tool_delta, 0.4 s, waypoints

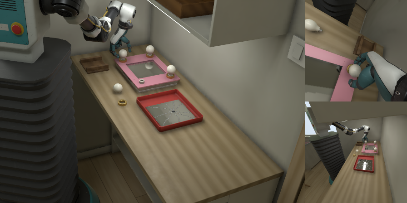R -101 943 1876, 37 93 8, -91 38 -19, 55, tips 15 12 124, 24 82 126, 6 82 125, -10 40 66, -21 40 59. Base. Camera 1033, 3 55 83, 100 -6 0

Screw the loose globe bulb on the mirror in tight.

R499501499500471428477t500512500i500488500m500488500r500500500l500500500 B500500500
